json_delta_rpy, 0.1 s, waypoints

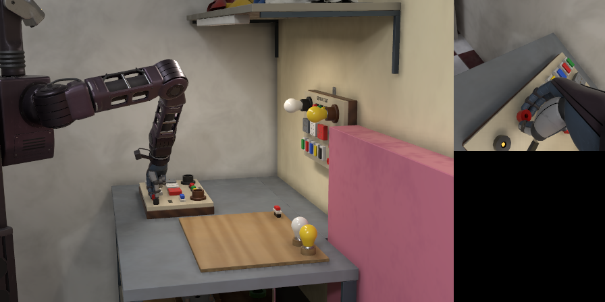R 473 -48 54, -10 -21 -97, 42 88 -23, 12, tips 10 26 104, 19 51 104, 5 51 104, -8 36 47, -18 35 43. Base. Camera -832 -1565 564, 72 67 -18, 68 -74 -2

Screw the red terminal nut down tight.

{"arm": {"position": {"x": -1.9, "y": 1.5, "z": -0.2}, "rotation": {"roll": 0.0, "pitch": 0.4, "yaw": -33.3}, "grip": 0.00, "thumb": {"thumb_x": 6.7, "thumb_y": 18.9, "thumb_z": -7.0}, "index": {"index_x": -1.0, "index_y": -5.8, "index_z": -1.9}, "middle": {"middle_x": -0.4, "middle_y": -4.9, "middle_z": -2.5}, "ring": {"ring_x": -0.1, "ring_y": 0.1, "ring_z": -0.4}, "little": {"little_x": 0.3, "little_y": 0.1, "little_z": 0.0}}, "base": {"forward": 0.1, "left": -0.3, "turn_left": 0.0}}
